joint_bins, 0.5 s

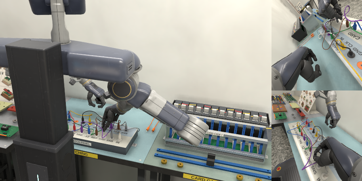R joints 77 55 -118 132 54 -54 30, 264 -45 93, -31 31 -90, 77 63 -5, 0, tips 14 38 123, 17 57 125, 7 45 63, -10 43 56, -22 42 51. L joints 43 75 -98 84 107 -57 -59, 468 90 73, 0 -1 -100, 0 100 -1, 5, tips 17 -33 106, 18 -62 108, 6 -43 74, -10 -40 66, -21 -39 59. Torso joints 560. Base. Camera -829 -551 787, 88 28 -39, 31 -95 1

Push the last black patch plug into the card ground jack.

130 127 122 125 125 132 126 0 128 128 128 128 128 128 128 128 128 128 128 128 128 128 128 128 128 128 128 128 128 128 12 128 128 128 128 128 128 128 128 128 128 128 128 128 128 128 128 128 128 128
